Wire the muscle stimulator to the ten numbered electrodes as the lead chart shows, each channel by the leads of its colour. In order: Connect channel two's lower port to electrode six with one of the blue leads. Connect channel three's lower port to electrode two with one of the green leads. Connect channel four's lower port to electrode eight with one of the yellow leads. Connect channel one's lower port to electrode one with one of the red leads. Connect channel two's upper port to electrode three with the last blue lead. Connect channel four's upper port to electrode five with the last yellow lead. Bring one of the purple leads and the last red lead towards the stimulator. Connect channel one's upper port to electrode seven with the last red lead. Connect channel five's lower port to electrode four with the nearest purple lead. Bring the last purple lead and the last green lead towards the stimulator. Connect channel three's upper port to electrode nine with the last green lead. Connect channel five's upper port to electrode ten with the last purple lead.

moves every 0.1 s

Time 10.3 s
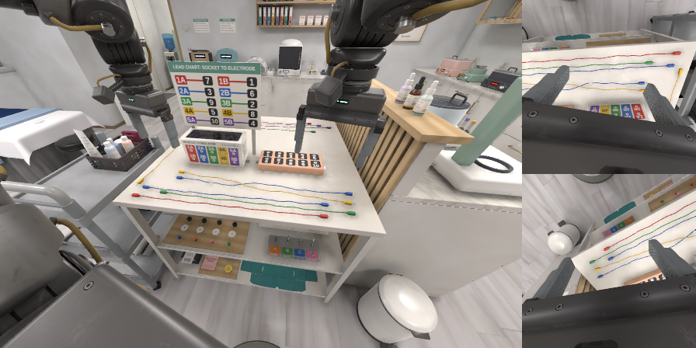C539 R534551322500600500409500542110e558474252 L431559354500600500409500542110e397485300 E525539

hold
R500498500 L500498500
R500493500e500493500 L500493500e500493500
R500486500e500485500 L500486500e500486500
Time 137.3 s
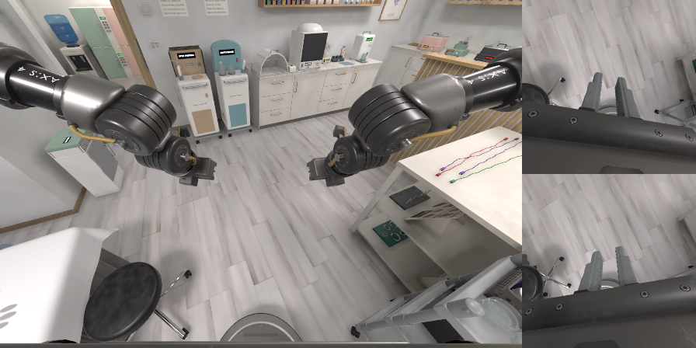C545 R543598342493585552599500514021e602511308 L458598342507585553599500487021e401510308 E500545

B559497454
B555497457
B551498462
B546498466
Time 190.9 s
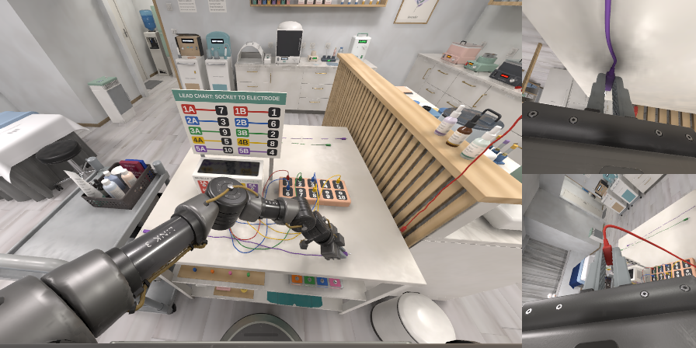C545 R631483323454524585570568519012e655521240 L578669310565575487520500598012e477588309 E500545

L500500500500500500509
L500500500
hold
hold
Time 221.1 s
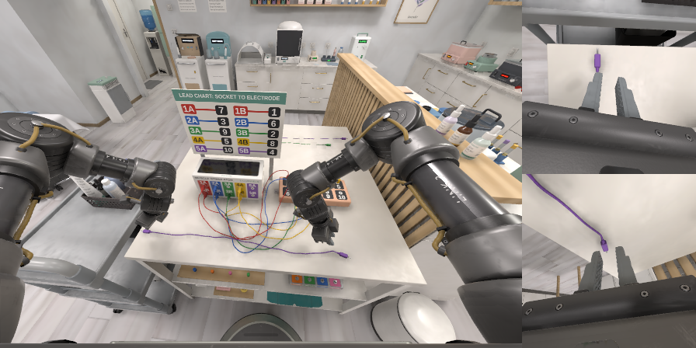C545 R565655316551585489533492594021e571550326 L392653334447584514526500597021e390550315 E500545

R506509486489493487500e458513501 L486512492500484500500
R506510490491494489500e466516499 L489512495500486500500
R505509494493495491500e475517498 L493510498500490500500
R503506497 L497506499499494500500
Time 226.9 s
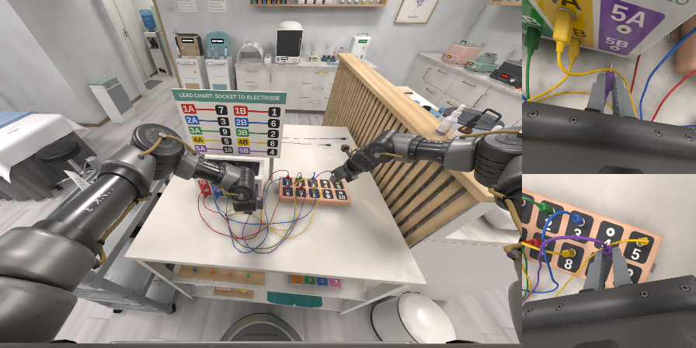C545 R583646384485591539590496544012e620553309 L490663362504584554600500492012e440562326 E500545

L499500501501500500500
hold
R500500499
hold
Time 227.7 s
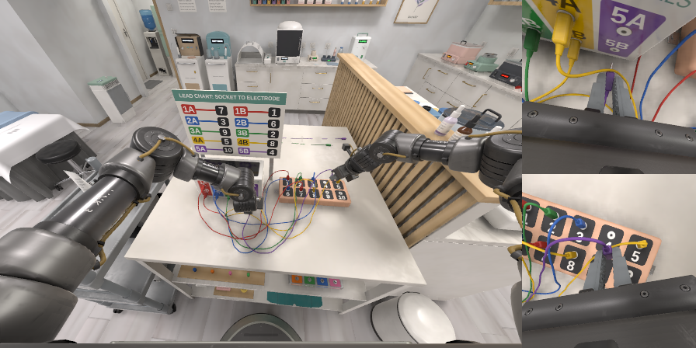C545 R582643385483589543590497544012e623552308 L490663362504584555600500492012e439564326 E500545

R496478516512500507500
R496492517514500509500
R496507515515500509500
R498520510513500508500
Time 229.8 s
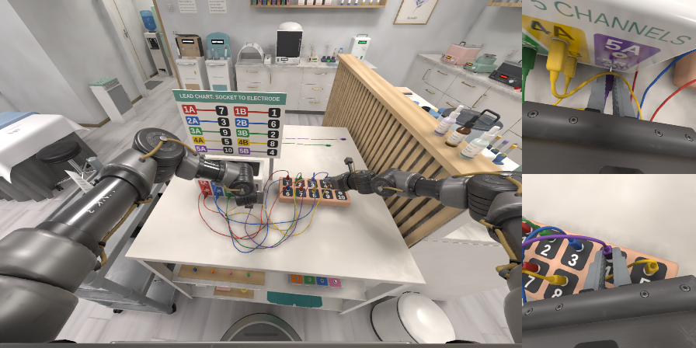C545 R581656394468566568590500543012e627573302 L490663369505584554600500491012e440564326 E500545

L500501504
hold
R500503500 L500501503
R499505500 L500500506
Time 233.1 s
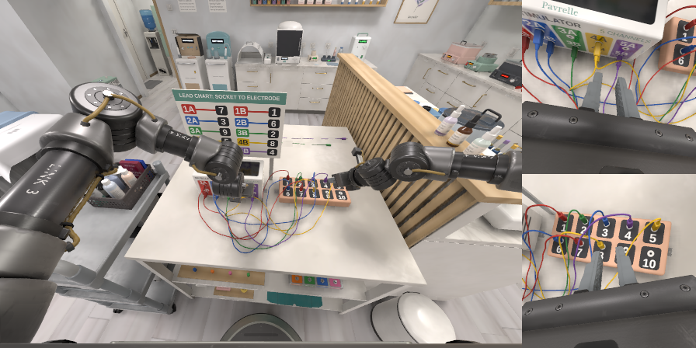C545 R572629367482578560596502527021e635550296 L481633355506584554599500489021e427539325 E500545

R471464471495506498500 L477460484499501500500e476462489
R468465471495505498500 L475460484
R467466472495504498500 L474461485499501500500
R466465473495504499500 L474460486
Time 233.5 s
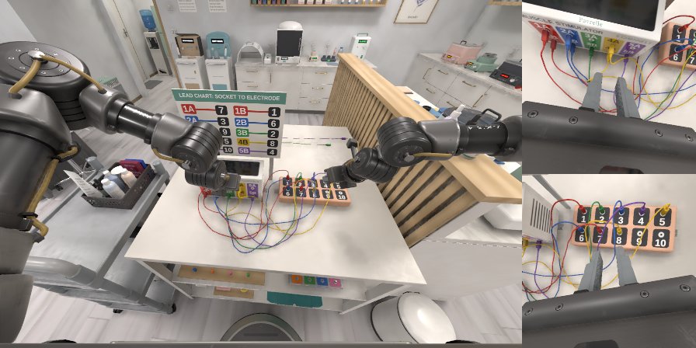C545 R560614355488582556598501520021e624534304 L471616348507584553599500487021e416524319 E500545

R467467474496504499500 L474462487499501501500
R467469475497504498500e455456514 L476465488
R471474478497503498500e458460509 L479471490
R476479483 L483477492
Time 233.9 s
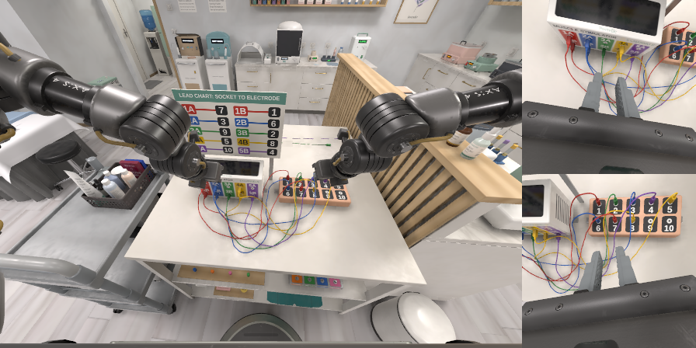C545 R547601345492584554599500515021e608518309 L461602344507585553599500486021e404513311 E500545

R485487489 L489485495
R494494495
hold
hold
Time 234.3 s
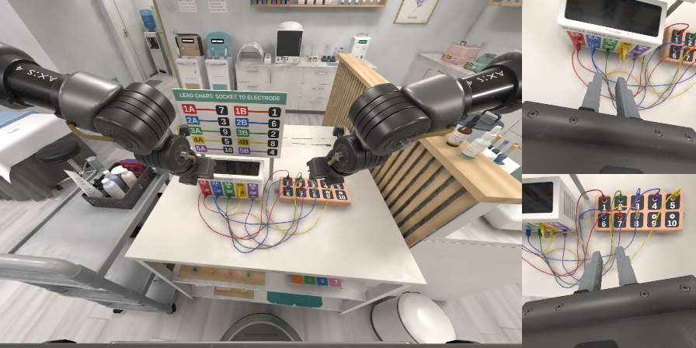C545 R543598342492585553599500514021e603513309 L458598342507585552599500486021e400510308 E500545

hold
hold
hold
R498500499 L499500499
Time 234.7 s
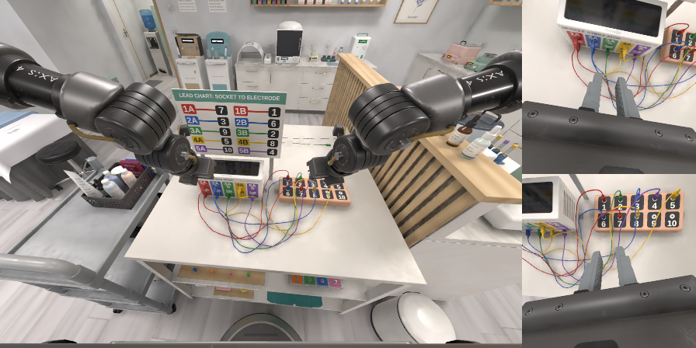C545 R543598342492585553599500514021e603513309 L458598342507585552599500487021e400510308 E500545

R499500500 L499500499
R499500500
hold
L500499500
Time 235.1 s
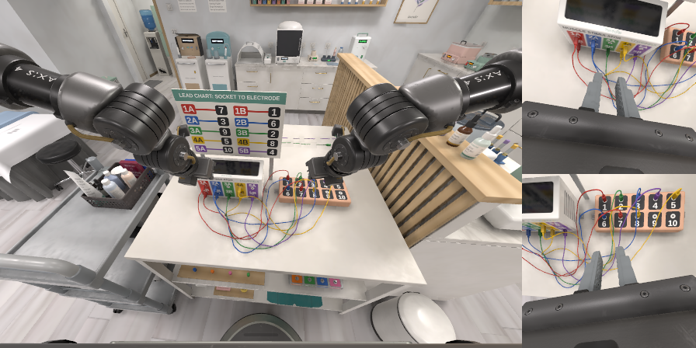C545 R543598342492585553599500514021e602513310 L458598342507585552599500487021e400510308 E500545

hold
hold
L500500500 B500500504
B500500511
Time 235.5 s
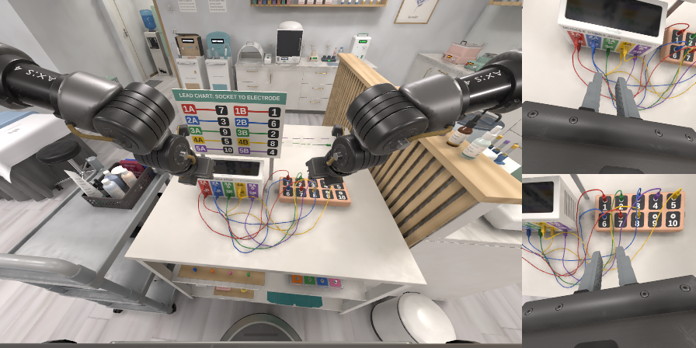C545 R543598342492585553599500514021e602513310 L458598342507585552599500487021e400510308 E500545

B500500520
B500500528
R498499500 B500500536
L498500499 B500500543
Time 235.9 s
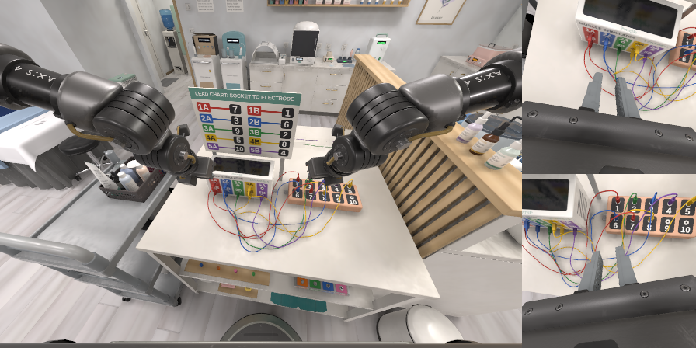C545 R543598342492585553599500515021e602513310 L458598342507585552599500487021e400510308 E500545

B500500549
R499500500 B500500555
B500500562
L499500500 B500500567
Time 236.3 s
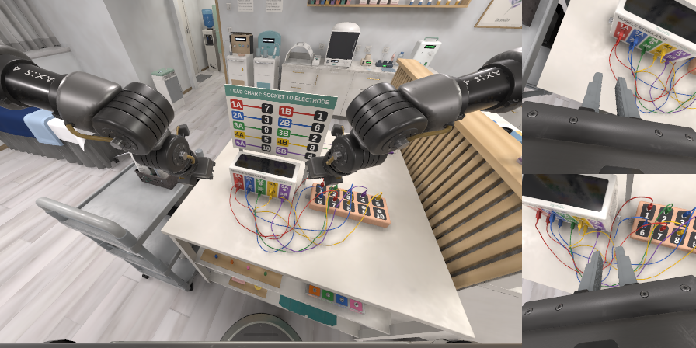C545 R542598342492585553599500515021e601513310 L457598342507585552599500487021e399510308 E500545

B500500572
L498500499 B500500575
B500500579
B500500580
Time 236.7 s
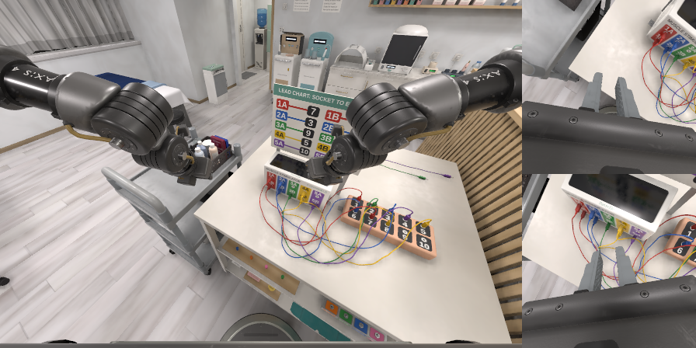C545 R542598342492585553599500514021e602513310 L457598342507585552599500487021e399510308 E500545

R499499499 B500500582
B500500583
B500500582
B500500582
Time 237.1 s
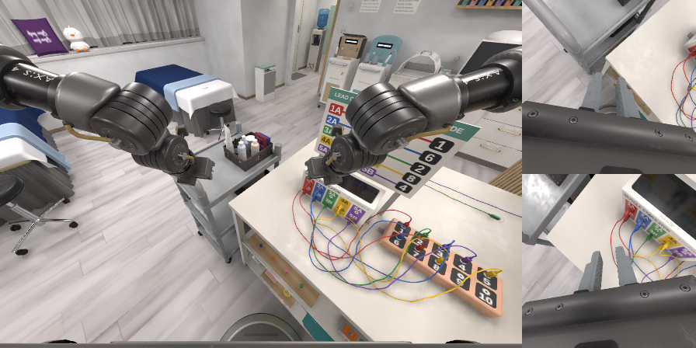C545 R542598342492585553599500514021e601512310 L457598342507585552599500487021e399510308 E500545

B500500580
B500500577
B500500574
B500500569
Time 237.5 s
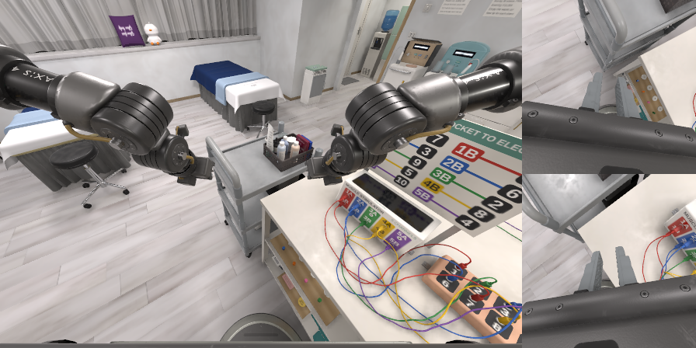C545 R542598342492585553599500514021e602512310 L457598342507585552599500486021e399510308 E500545

R501500500 B500500564
B500500560
L501500500 B500500553
R501500499 B500500547
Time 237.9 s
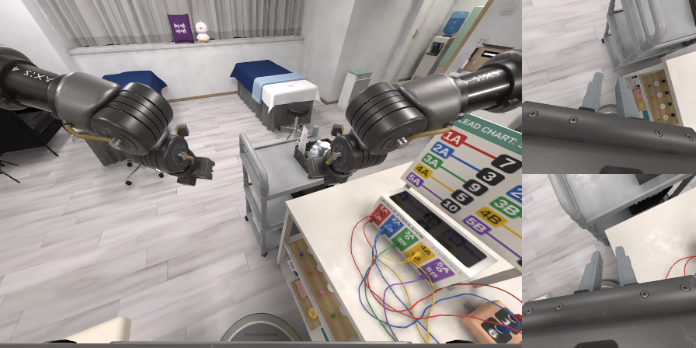C545 R542598342492585553599500514021e602513310 L457598342507585552599500487021e399510308 E500545

B500500540
L501499500 B500500532
L502499500 B500500524
B500500516
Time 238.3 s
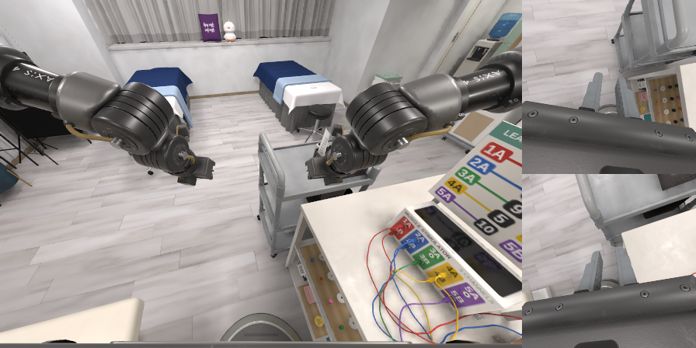C545 R542598342493585553599500514021e602513310 L458598342507585552599500486021e400510308 E500545

R502500499 L502500500 B500500508
hold
hold
R501500500
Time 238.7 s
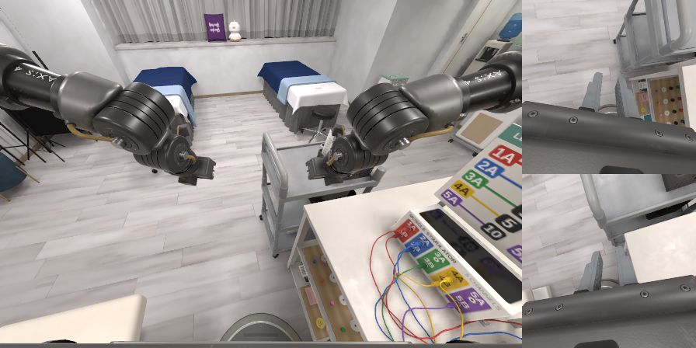C545 R543598342492585553599500514021e602513310 L458598342507585552599500486021e400510308 E500545

hold
hold
hold
B502500503
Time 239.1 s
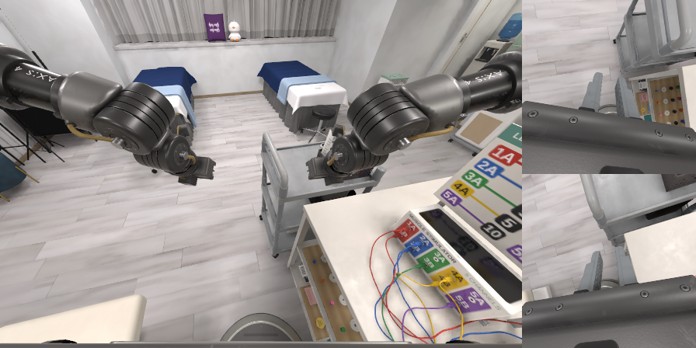C545 R543598342492585553599500514021e602513310 L458598342507585552599500487021e400510308 E500545

B509500511
B518500521
B527501531
R497502505 B536501542
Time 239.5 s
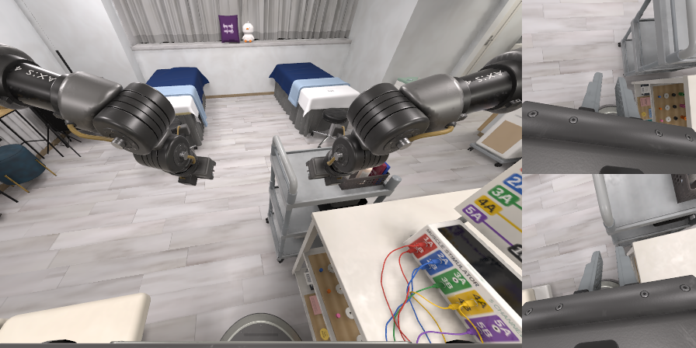C545 R543597342492584553599500515021e603513307 L458597342507585553599501487021e401510309 E500545

L497502504 B543502549
B550503557
L498501500 B555503563
B560504568
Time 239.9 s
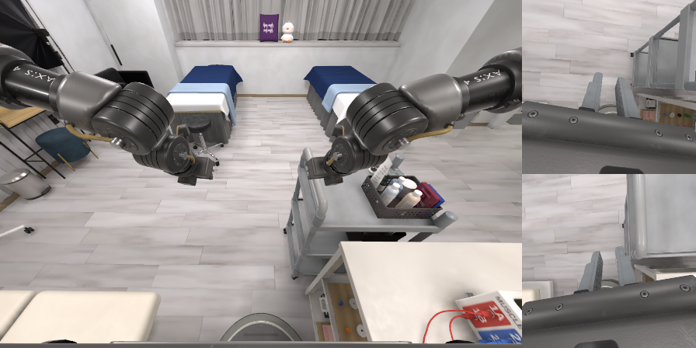C545 R542598342492585553599500514021e604513304 L457598342507585552599500487021e402510308 E500545

B564504574
L498501502 B566505576
R498500502 B567505578
L497500500 B568505577
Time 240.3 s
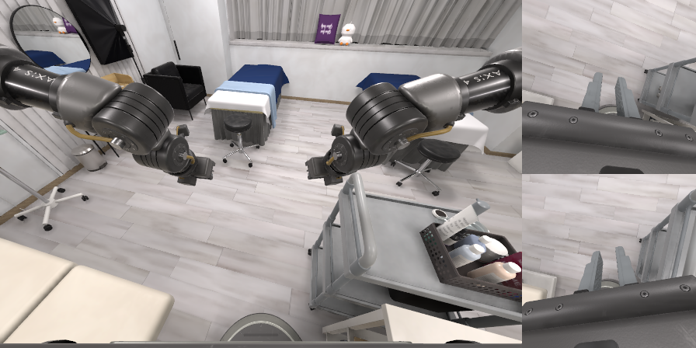C545 R542598342492585552599500515021e604513302 L457598342507585552599500487021e402510307 E500545

B567505575
B564505574
B560504569
R499499497 B556504563
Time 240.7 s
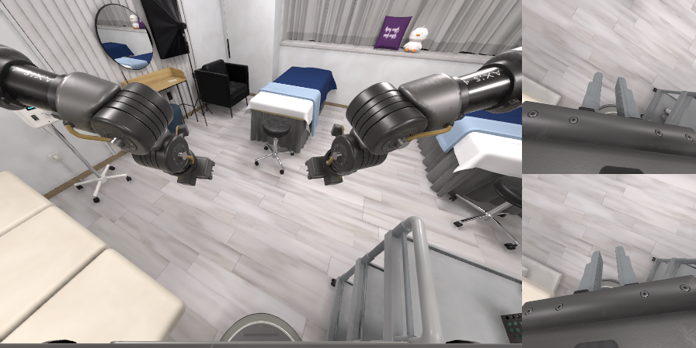C545 R542598342492585552599500514021e604513304 L457598342507585552599500487021e401510307 E500545

B550503557
L501499498 B544503549
B536502540
B528502532
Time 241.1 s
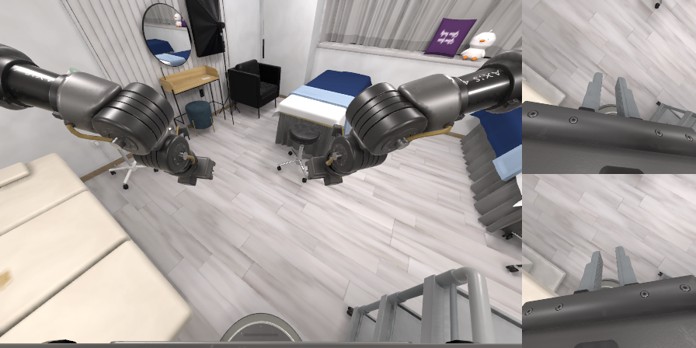C545 R542598342493585552599500514021e603512306 L458598342507585552599500486021e401510307 E500545

R502499497 B519501521
B510501511
R503498497 L502498497 B503501503
B502501499
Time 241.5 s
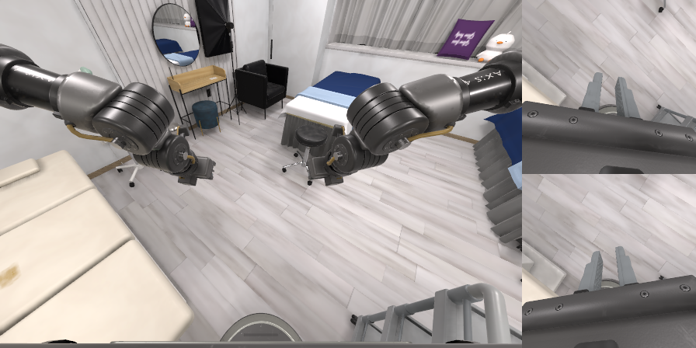C545 R543598342492585553599500514021e602513309 L458598342507585552599500486021e400510308 E500545

B506501497
B510501494
L499502504 B514501490
R499502503 B517501485
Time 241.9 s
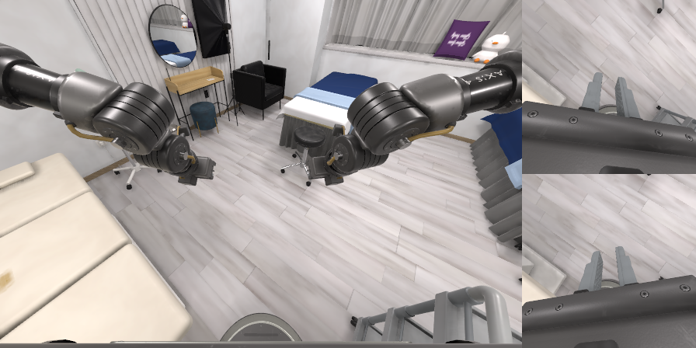C545 R543597342492585553599500514021e602513309 L458598342507585552599500487021e400510307 E500545

B520501481
B523500477
R502499498 B527500473
R501500500 L501500501 B531500470
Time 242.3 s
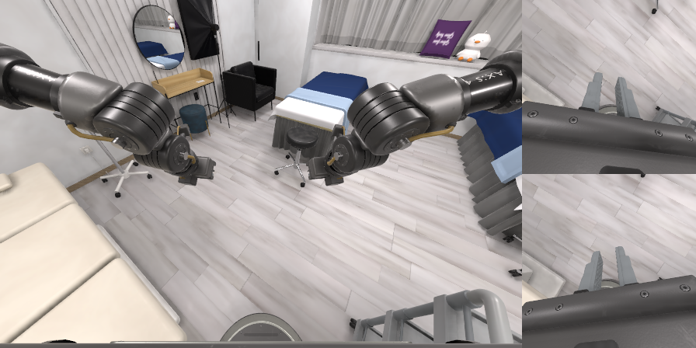C545 R543597342492585553599500514021e601513310 L458597342507585553599500487021e399510307 E500545

B534499468
B536499464
B540498462
B543498462
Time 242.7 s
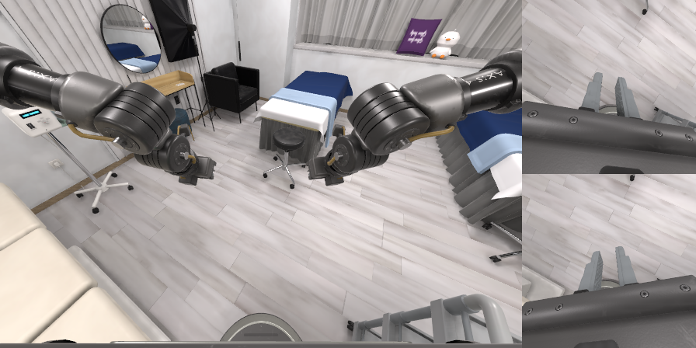C545 R543598342492585553599500514021e601513309 L458598342507585552599500486021e399510305 E500545

B545498461
B548497459
B551497457
B554497457
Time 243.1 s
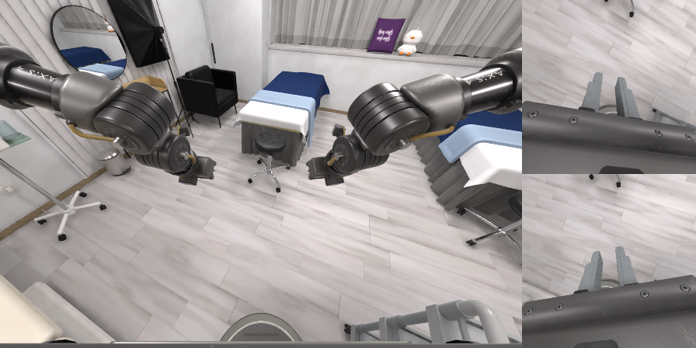C545 R543597342492585553599500514021e601513308 L458598342507585552599500487021e399510304 E500545

B556497456
R502501501 B557496455
B560496454
B562496455
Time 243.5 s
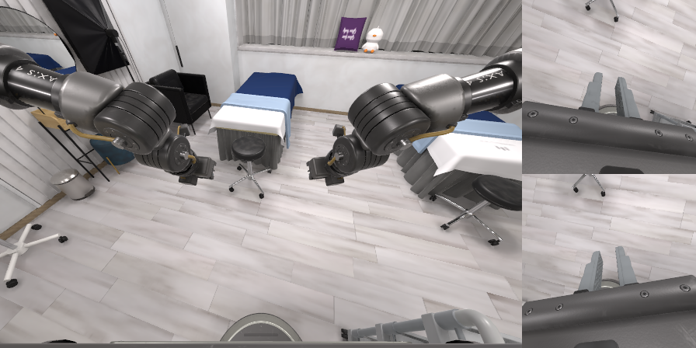C545 R543598342492585553599500514021e601513308 L458598342507585552599500487021e399510303 E500545

B564496454
B565496454
L501500500 B568496452
B569496451
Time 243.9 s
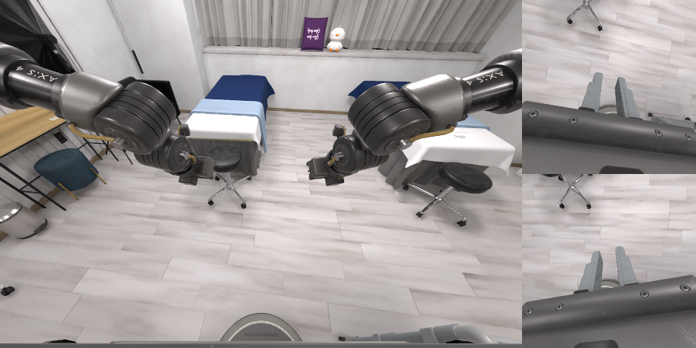C545 R543598342492585553599500514021e601513308 L458598342507585552599500486021e399510303 E500545

B569496450
B571496449
B572496448
B573496447
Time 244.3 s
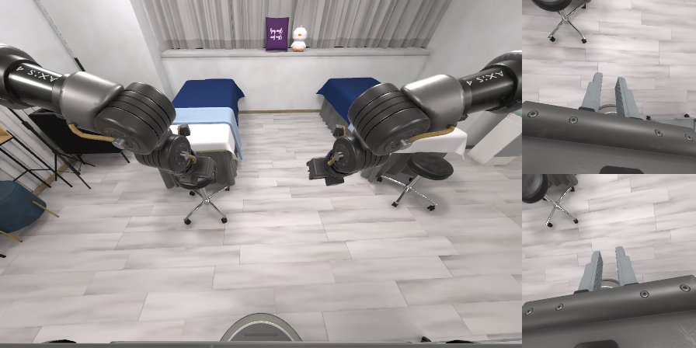C545 R543598342492585553599500514021e601513308 L458598342507585552599500487021e399510302 E500545

B573496446
B573496446
B575495445
B574496446
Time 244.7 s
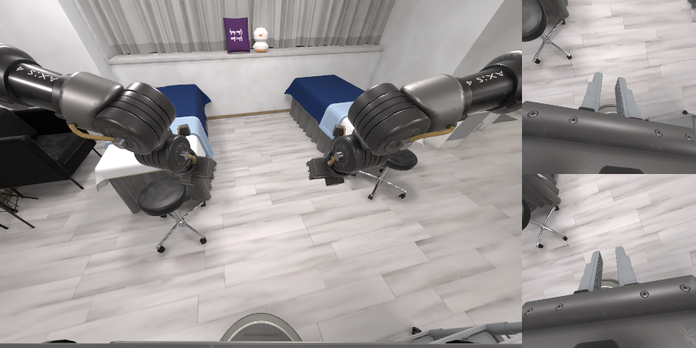C545 R543598342492585553599500514021e601513307 L458598342507585552599500487021e399510302 E500545

B575496446
B575496446
B574495446
B573496447
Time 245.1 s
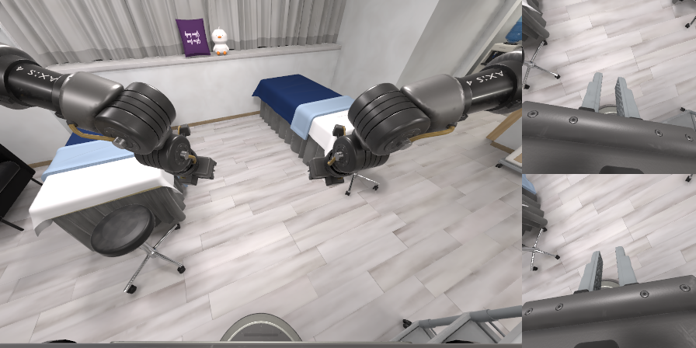C545 R543598342493585553599500514021e601513307 L458598342507585552599500487021e399510302 E500545

B572496449
B571496448
B571496448
B570496451
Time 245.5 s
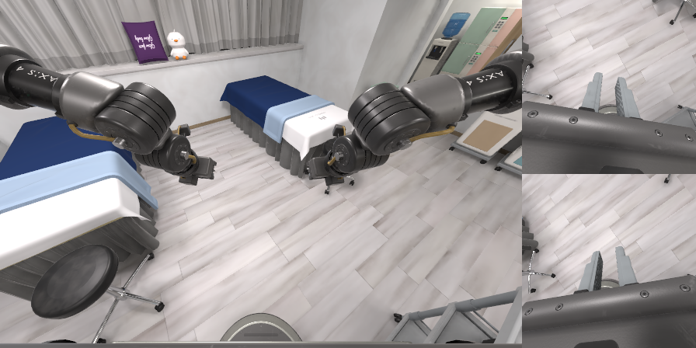C545 R543598342492585553599500514021e601513308 L458598342507585552599500487021e399510303 E500545

B569496452
B566497454
B566497454
B563497455
